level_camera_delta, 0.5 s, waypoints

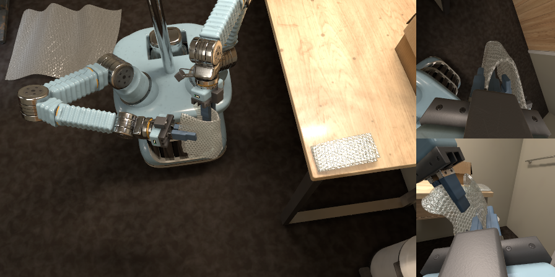R -84 1047 476, 97 -14 -21, -24 -25 -94, 9. L -37 1042 524, 1 89 -45, -58 -37 -73, 9. Camera 1930, -3 91 40, 100 4 0

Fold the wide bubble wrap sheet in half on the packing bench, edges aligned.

R500500500500500500497 L502495484502434529491
